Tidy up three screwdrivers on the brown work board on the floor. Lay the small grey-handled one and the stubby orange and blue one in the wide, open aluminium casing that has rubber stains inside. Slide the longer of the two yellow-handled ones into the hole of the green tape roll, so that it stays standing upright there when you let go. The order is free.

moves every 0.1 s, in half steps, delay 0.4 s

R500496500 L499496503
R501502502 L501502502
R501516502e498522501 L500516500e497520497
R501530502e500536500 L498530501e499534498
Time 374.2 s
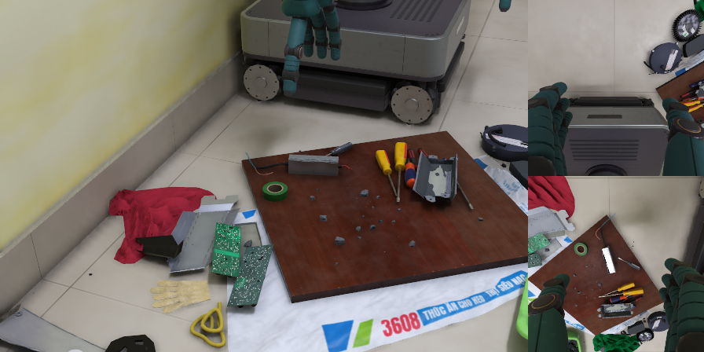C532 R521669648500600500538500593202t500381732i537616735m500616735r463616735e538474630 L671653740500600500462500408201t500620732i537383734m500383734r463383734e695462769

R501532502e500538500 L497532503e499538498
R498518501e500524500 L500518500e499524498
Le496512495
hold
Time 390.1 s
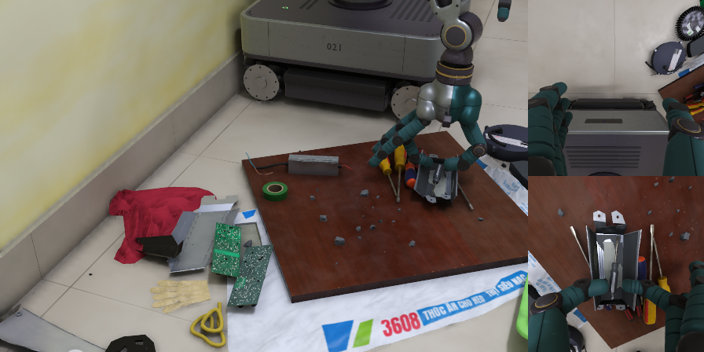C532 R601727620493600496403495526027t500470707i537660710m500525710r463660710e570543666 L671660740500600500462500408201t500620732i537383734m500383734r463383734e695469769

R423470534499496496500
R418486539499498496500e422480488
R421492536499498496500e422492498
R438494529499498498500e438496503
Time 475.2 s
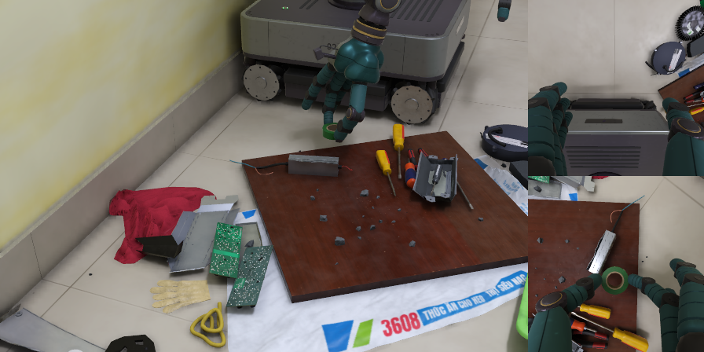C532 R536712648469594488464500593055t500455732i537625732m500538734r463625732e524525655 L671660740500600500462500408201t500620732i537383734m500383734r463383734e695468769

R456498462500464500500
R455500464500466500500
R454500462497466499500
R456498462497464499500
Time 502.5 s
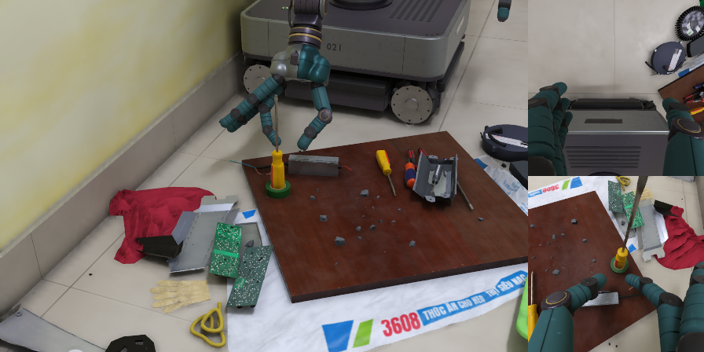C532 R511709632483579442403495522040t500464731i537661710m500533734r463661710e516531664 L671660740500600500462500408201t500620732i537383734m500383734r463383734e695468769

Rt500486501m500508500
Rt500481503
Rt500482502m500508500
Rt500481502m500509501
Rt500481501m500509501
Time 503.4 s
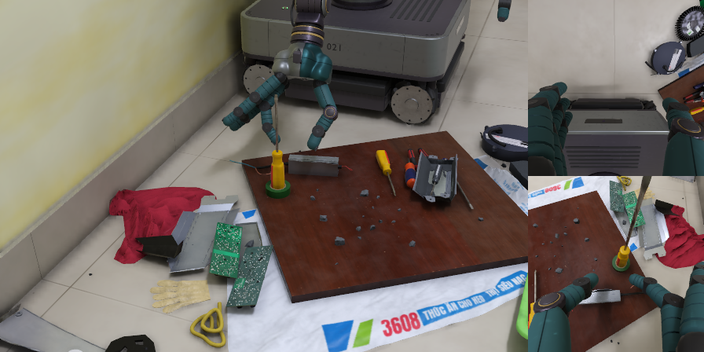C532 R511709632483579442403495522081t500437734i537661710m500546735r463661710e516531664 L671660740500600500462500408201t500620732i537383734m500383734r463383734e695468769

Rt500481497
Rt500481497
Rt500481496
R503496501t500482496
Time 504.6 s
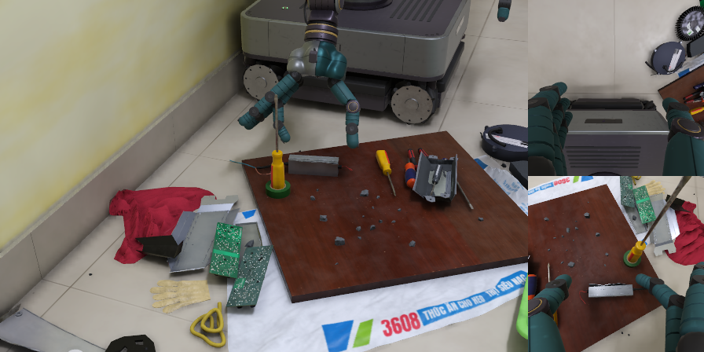C532 R527709633486583446402495519143t500386727i537661710m500557735r463661709e523529659 L671660740500600500462500408201t500620732i537383734m500383734r463383734e695468769

R593506451520492496500t500494498
R591508443519492494500t500494498
R590508441519492494500t500494498
R588506442520490496500
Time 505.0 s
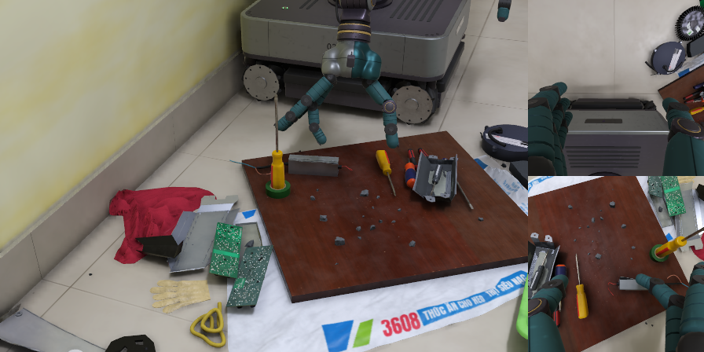C532 R549711630490588454401496513150t500378726i537661710m500557735r463661709e537526652 L671660740500600500462500408201t500620732i537383734m500383734r463383734e695468769

R583504444518490496500t500495499
R574504449516492497500t500495498
R557502462511494496500t500495498i500505495
R542498474508496498500t500494498
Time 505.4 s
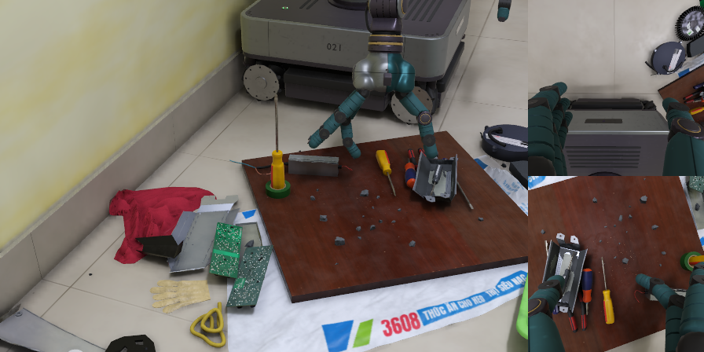C532 R572714616496595468400498505157t500371724i537661710m500557735r463661709e553522647 L671660740500600500462500408201t500620732i537383734m500383734r463383734e695468769

R521496487t500495498
Rt500495498
R499496503t500495498
Rt500495498
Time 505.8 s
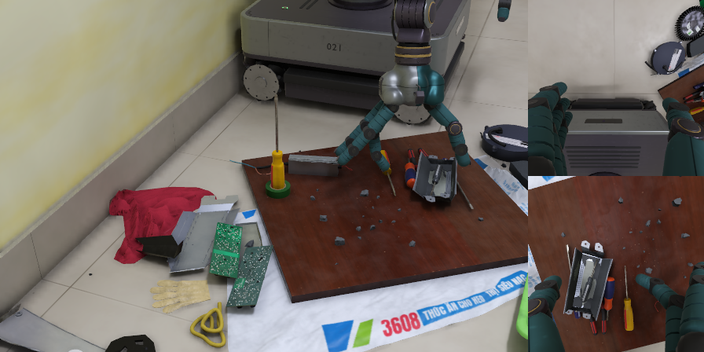C532 R583716609500597476400501501164t500365722i537661710m500557735r463661709e569522647 L671660740500600500462500408201t500620732i537383734m500383734r463383734e695468769

Rt500495497
Rt500494497
R496496501t500494497
hold
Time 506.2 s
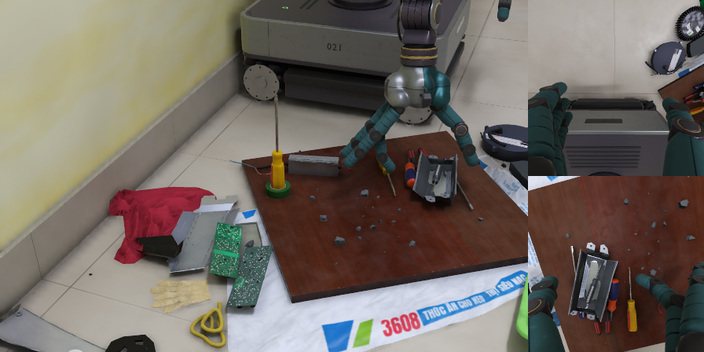C532 R584716609500597476400500501169t500359720i537661710m500557735r463661709e571522647 L671660740500600500462500408201t500620732i537383734m500383734r463383734e695468769

Rt500495497
Rt500494496
Rt500493495
Rt500494495
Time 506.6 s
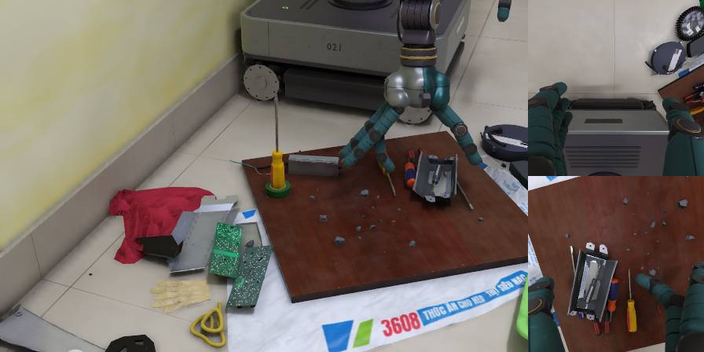C532 R583716609499597476400500501175t500353716i537661710m500557735r463661709e570522647 L671660740500600500462500408201t500620732i537383734m500383734r463383734e695468769

R507498502501498497500t500494495
R520502502504496492500
R530508501506496487500t500498498
R535512499507494483500t500499499
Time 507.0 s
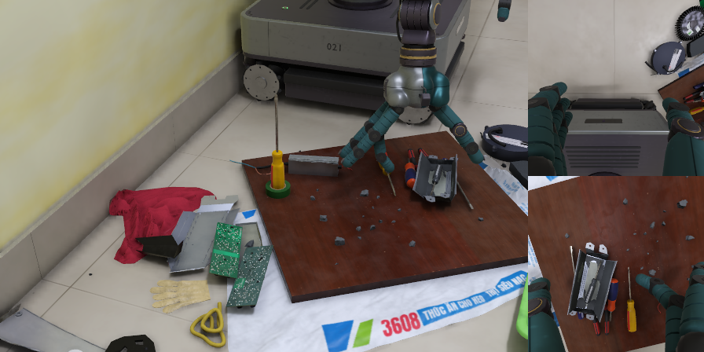C532 R583716609499597476400500502182t500347712i537661710m500557735r463661709e570522647 L671660740500600500462500408201t500620732i537383734m500383734r463383734e695468769

R531520498507494483500
R523532499504496488500
R516536499502498493500
R509530501
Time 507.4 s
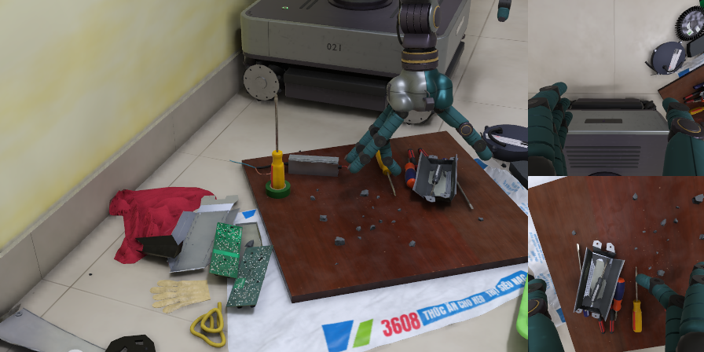C532 R589718609508598480400508498185t500343709i537661710m500557735r463661709e567525650 L671660740500600500462500408201t500620732i537383734m500383734r463383734e695468769

R508524499496500499500
R513518502494500500500
R519512506494500500500
R519502506494500500500
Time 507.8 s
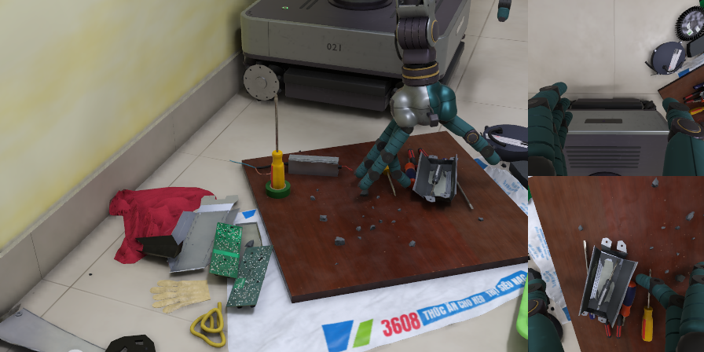C532 R593726609514598485401513497186t500343709i537661710m500557735r463661709e570536659 L671660740500600500462500408201t500620732i537383734m500383734r463383734e695468769

R515498506494502500500
hold
hold
Rm500500499
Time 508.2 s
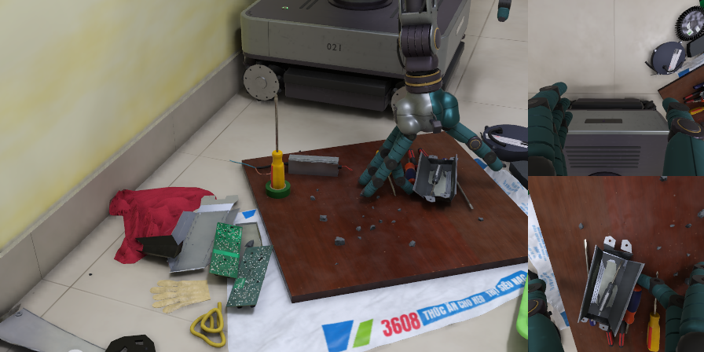C532 R597730609514597482401513496186t500343709i537661710m500557735r463661709e573541665 L671660740500600500462500408201t500620732i537383734m500383734r463383734e695468769

hold
R499498509504500499500
R499496517508502499500
R500496525513506502500m500501501
R499496528514508504500m500501502
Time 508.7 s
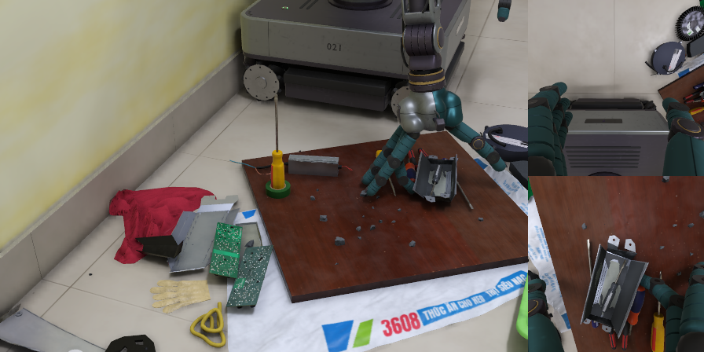C532 R598730610513597480401513496186t500343709i537661710m500557734r463661709e573541665 L671660740500600500462500408201t500620732i537383734m500383734r463383734e695468769

R502496531511508503500m500500502
R501496535509508503500m500501502
R499498542508508506500
R501500548504510507500m500503500
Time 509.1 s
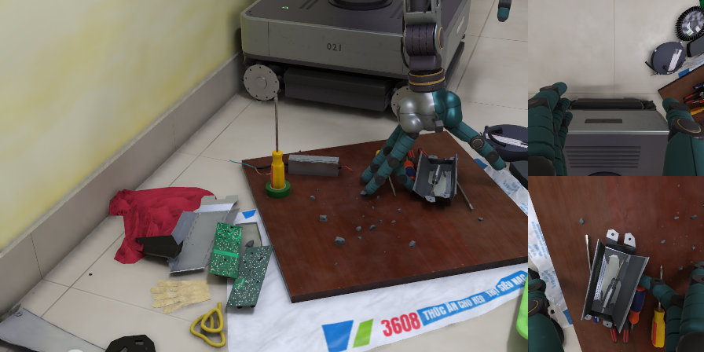C532 R598730614512599488401512501185t500343709i537661710m500556734r463661709e577541665 L671660740500600500462500408201t500620732i537383734m500383734r463383734e695468769

R500500551501510508500m500503499
R502500550501506508500m500504498
R500500546502504508500m500504498
R500498546502504506500m500502499
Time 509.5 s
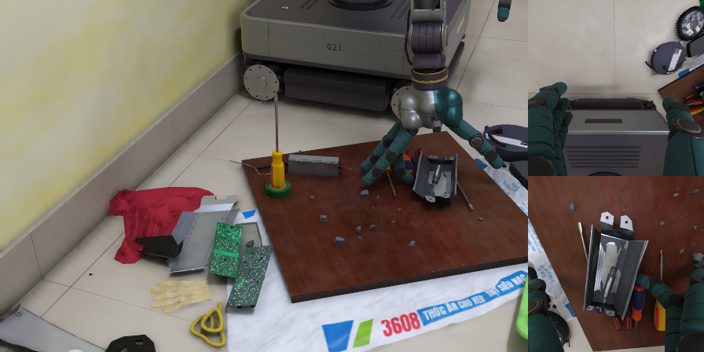C532 R598730621509599492401510507185t500343709i537661710m500556736r463661709e583538664 L671660740500600500462500408201t500620732i537383734m500383734r463383734e695468769

R498496547500504506500m500499500
R500496546500504506500m500497501
R500490540502504506500
R499478530m500498501
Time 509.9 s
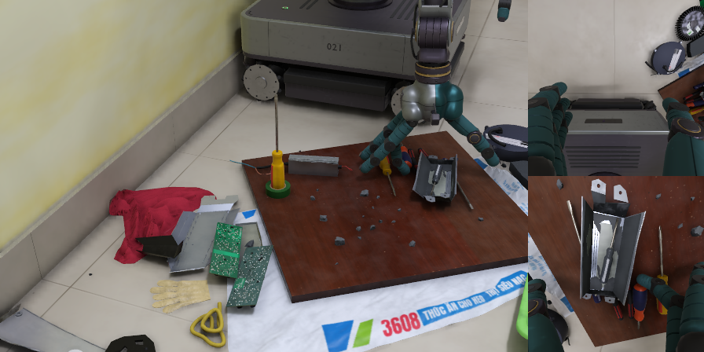C532 R598731631503600493401504513189t500343709i537661710m500560733r463661709e589536664 L671660740500600500462500408201t500620732i537383734m500383734r463383734e695468769

R494460521
R487444523503496501500
R473450540503486501500
R453476570500476500500e439486469
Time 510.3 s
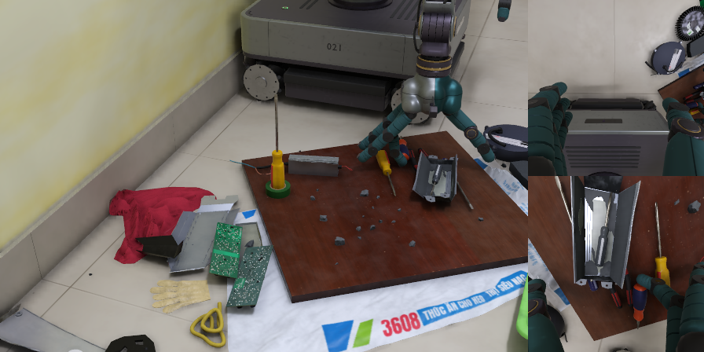C532 R598731640499600492401501515187t500343709i537661710m500558734r463661709e593533662 L671660740500600500462500408201t500620732i537383734m500383734r463383734e695468769

R445496590499472498500
R448500586499472496500
R455498569499478498500
R467498555499484498500
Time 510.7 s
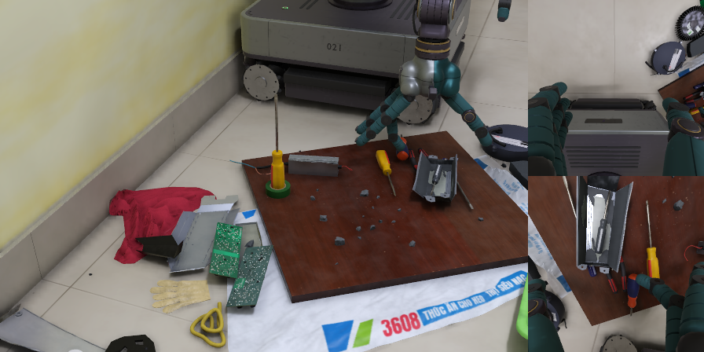C532 R594721647498600491400499508186t500343708i537661710m500557735r463661709e585524651 L671660740500600500462500408201t500620732i537383734m500383734r463383734e695468769

R480498534500492500500
R490498514502498499500 L499498503
hold
hold
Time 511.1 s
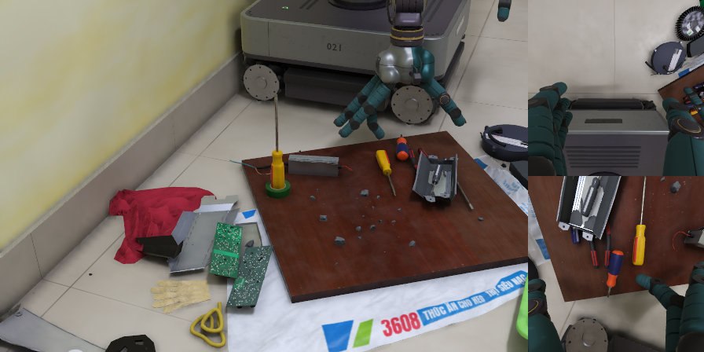C532 R583721666501599489401500487186t500343708i537661710m500557735r463661709e573527651 L671660740500600500462500408201t500620732i537383734m500383734r463383734e695468769

hold
hold
hold
R502498499
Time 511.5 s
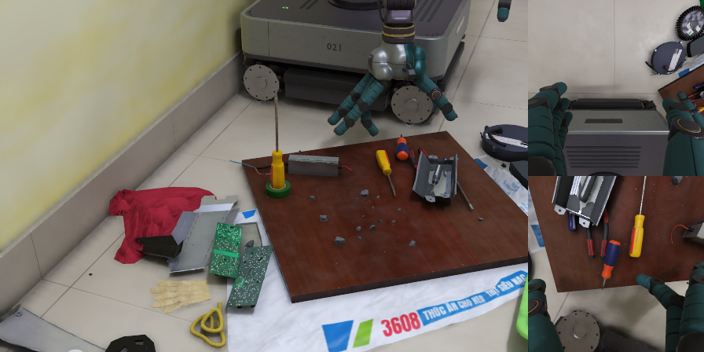C532 R582722667501599489401500486186t500343708i537661710m500557735r463661709e571527651 L671660740500600500462500408201t500620732i537383734m500383734r463383734e695469769

hold
hold
L500496500
hold
Rt500520513m500491500
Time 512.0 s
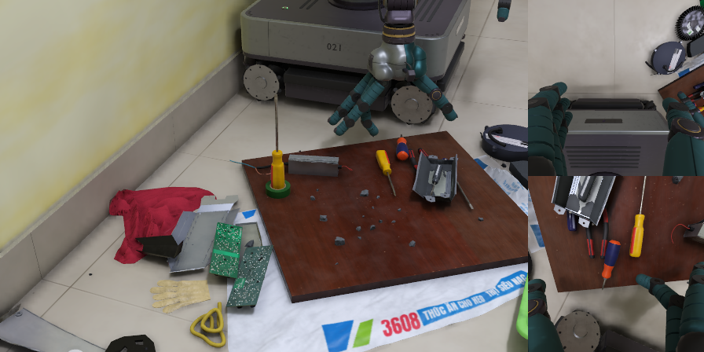C532 R582722667501599490401500486186t500343708i537661710m500557735r463661709e572527651 L671660740500600500462500408201t500620732i537383734m500383734r463383734e695469769

Rt500516512m500493501
Rt500517512m500493501
Rt500517511m500493501
Rt500518510m500492500
Rt500518510m500492500
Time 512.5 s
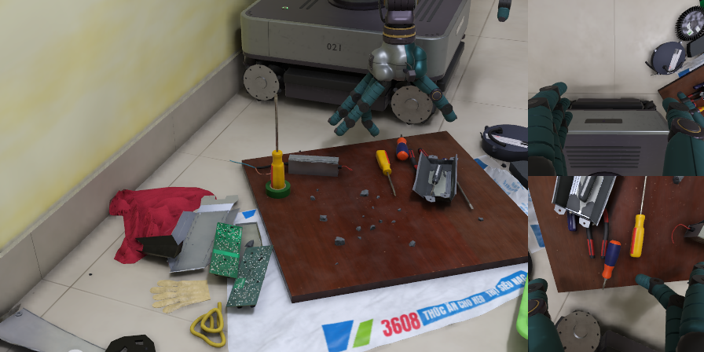C532 R582722667501599490401500486169t500354717i537661710m500552735r463661709e572527651 L671660740500600500462500408201t500620732i537383734m500383734r463383734e695468769

Rt500518509m500492500
Rt500519508m500492500
Rt500519507m500492499
Rt500519506m500491499
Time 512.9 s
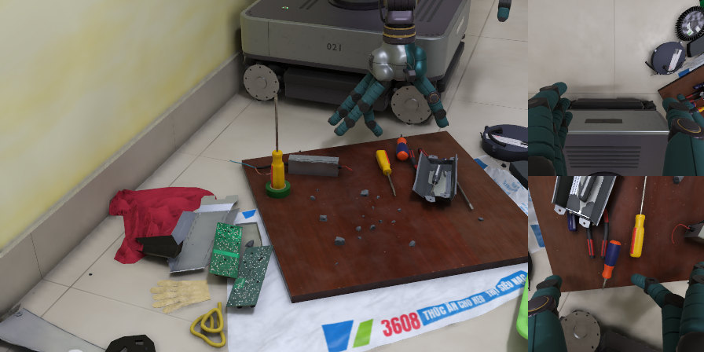C532 R582722667501599490401500486143t500372728i537661710m500544736r463661709e572527651 L671660740500600500462500408201t500620732i537383734m500383734r463383734e695468769

Rt500519506m500492499
Rt500521505
Rt500522505
Rt500523504
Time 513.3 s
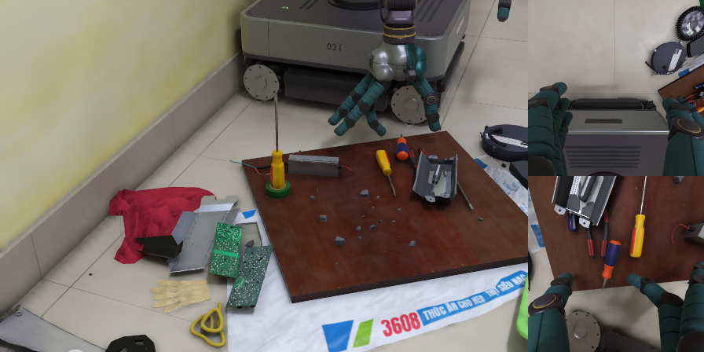C532 R582722667501599490401500486114t500393737i537661710m500534735r463661709e572527651 L671660740500600500462500408201t500620732i537383734m500383734r463383734e695468769

Rt500523502
R501498502t500520501
R503498501500502500500t500515500
Rt500513499
